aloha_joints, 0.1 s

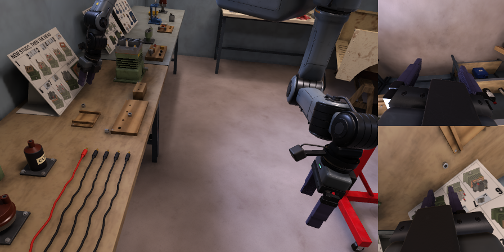R joints 68 78 -119 89 -28 -21 -4, 367 -603 109, 24 -26 -94, 96 23 18, 36. L joints -3 -2 31 113 19 -105 69, 361 441 193, 12 -4 -99, 87 48 9, 94. Torso joints 629. Base. Camera 880 488 673, -63 -54 -57, -69 72 8
[-0.048, -0.040, 0.534, 1.970, 0.338, -1.833, 1.208, 1.00, 1.184, 1.367, -2.074, 1.555, -0.482, -0.367, -0.070, 0.38, 0.629, 0.000, 0.000, 0.000]

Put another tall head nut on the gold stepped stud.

[-0.048, -0.038, 0.535, 1.974, 0.338, -1.840, 1.208, 1.00, 1.222, 1.228, -2.126, 1.373, -0.563, -0.127, -0.253, 0.38, 0.626, 0.000, 0.000, 0.000]
